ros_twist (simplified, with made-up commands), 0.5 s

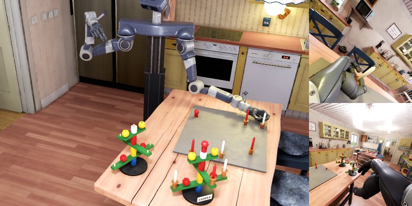R 339 -302 473, 35 58 -74, 91 0 42, 46, tips 15 16 125, 23 77 126, 6 78 126, -10 40 66, -21 39 59. L 508 720 67, 97 14 -18, 15 -99 4, 10, tips 18 -29 106, 18 -65 107, 6 -43 74, -10 -40 66, -22 -39 59. Base. Camera 2279 103 1063, -89 -4 -46, -6 100 4

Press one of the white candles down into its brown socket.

right_twist: {linear: {x: 0.000, y: 0.000, z: 0.000}, angular: {x: 0.00, y: 0.00, z: 0.00}}
right_gripper: {position: 0.046}
right_thumb: {thumb_x: 0.000, thumb_y: 0.000, thumb_z: 0.000}
right_index: {index_x: 0.000, index_y: 0.000, index_z: 0.000}
right_middle: {middle_x: 0.000, middle_y: 0.000, middle_z: 0.000}
right_ring: {ring_x: 0.000, ring_y: 0.000, ring_z: 0.000}
right_little: {little_x: 0.000, little_y: 0.000, little_z: 0.000}
left_twist: {linear: {x: -0.048, y: -0.006, z: 0.038}, angular: {x: 0.00, y: 0.00, z: 0.00}}
left_gripper: {position: 0.010}
left_thumb: {thumb_x: 0.000, thumb_y: 0.000, thumb_z: 0.000}
left_index: {index_x: 0.000, index_y: 0.000, index_z: 0.000}
left_middle: {middle_x: 0.000, middle_y: 0.000, middle_z: 0.000}
left_ring: {ring_x: 0.000, ring_y: 0.000, ring_z: 0.000}
left_little: {little_x: 0.000, little_y: 0.000, little_z: 0.000}
cmd_vel: {linear: {x: 0.000, y: 0.000}, angular: {z: 0.000}}
